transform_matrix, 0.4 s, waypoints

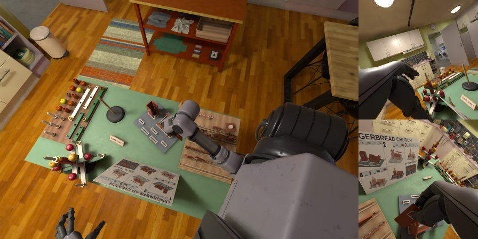R 315 -223 258, -19 -14 -97, 77 59 -23, 1, tips 15 39 124, 21 57 125, 5 55 125, -12 43 56, -28 40 51. L 394 238 394, 50 -28 -82, -87 -9 -49, 96, tips 15 12 123, 26 -105 124, 5 -106 125, -16 -106 122, -40 -102 103. Base. Head -59 69. Camera 189 -48 1001, 19 -31 -93, -85 -52 0
right matrix: -0.607 0.772 -0.189 0.315 0.795 0.591 -0.138 -0.223 0.005 -0.234 -0.972 0.258; gripper: 0.001; thumb: 0.015 0.039 0.124; index: 0.021 0.057 0.125; middle: 0.005 0.055 0.125; ring: -0.012 0.043 0.056; little: -0.028 0.040 0.051
left matrix: -0.061 -0.866 0.496 0.394 -0.956 -0.092 -0.278 0.238 0.286 -0.491 -0.823 0.394; gripper: 0.096; thumb: 0.015 0.012 0.123; index: 0.026 -0.105 0.124; middle: 0.005 -0.106 0.125; ring: -0.016 -0.106 0.122; little: -0.040 -0.102 0.103
base: 0.000 0.000 0.000
head: -1.023 1.202

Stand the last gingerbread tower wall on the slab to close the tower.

right matrix: -0.202 0.975 -0.090 0.416 0.978 0.195 -0.078 -0.264 -0.058 -0.104 -0.993 0.274; gripper: 0.000; thumb: 0.017 0.056 0.118; index: 0.020 0.049 0.122; middle: 0.005 0.046 0.121; little: -0.027 0.040 0.051
left matrix: -0.061 -0.867 0.495 0.394 -0.956 -0.091 -0.278 0.238 0.286 -0.491 -0.823 0.394
head: -1.021 1.201
